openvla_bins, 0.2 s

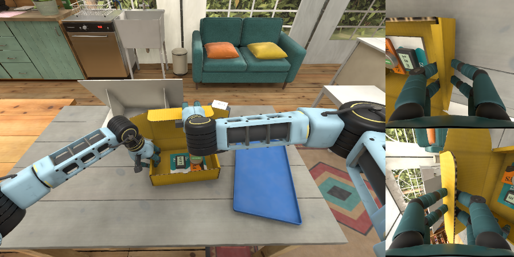R -8 -47 569, -12 -29 95, 5 95 30, 0, tips 18 -10 129, 19 3 130, -19 4 130, -19 -10 129. L -160 128 667, 19 57 80, -97 22 8, 2, tips 18 8 130, 19 -11 131, -19 -11 131, -19 8 130. Base. Head -6 46. Camera 1395, 1 -70 -71

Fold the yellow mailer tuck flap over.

128 130 128 129 129 127 0 128 123 129 128 140 135 128 137 132 128 118 132 128 128 128 128 128 128 0 128 128 128 128 129 127 128 128 127 128 128 128 128 128 128 128 128
